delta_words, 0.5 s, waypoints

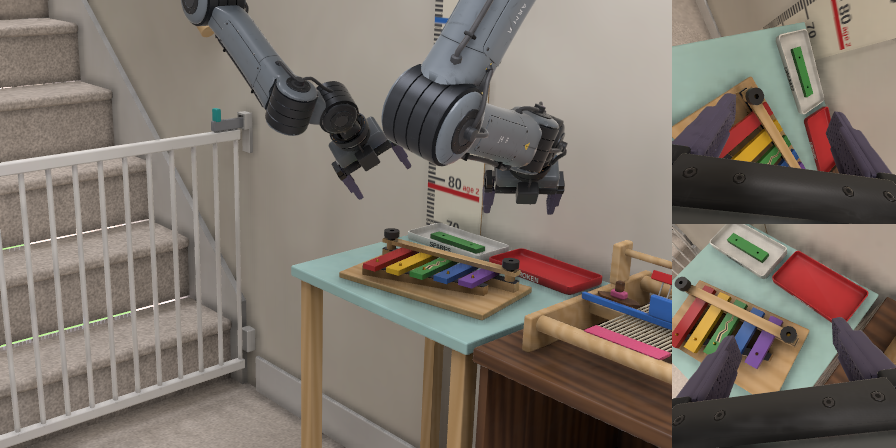R 311 436 1515, 6 71 70, 100 -1 -7, 94. L 87 435 1690, 42 71 57, 83 -55 7, 94. Base. Camera 622, 0 30 95, 100 -1 0

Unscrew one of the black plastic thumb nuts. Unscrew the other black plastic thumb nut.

R right 1 down 57 away 8 tipnear 7 ccw 3 tipright 2 L right 3 down 55 away 5 tipnear 1 cw 5 tipleft 6 B500500500
